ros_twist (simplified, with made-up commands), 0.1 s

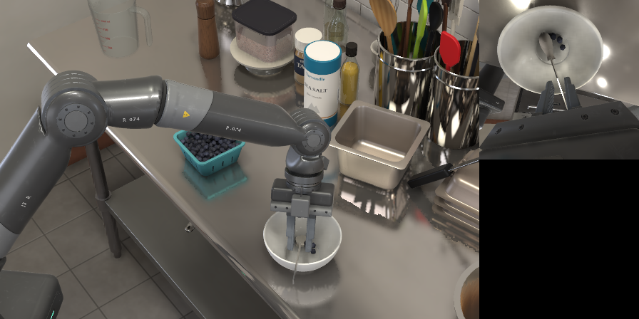R 640 228 78, -1 -35 -93, 100 -2 0, 22. Camera 722 -722 1214, -14 71 -69, 99 15 -4

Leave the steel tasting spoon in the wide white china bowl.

twist: {linear: {x: -0.001, y: 0.000, z: 0.132}, angular: {x: 0.48, y: -0.03, z: 0.00}}
gripper: {position: 0.022}
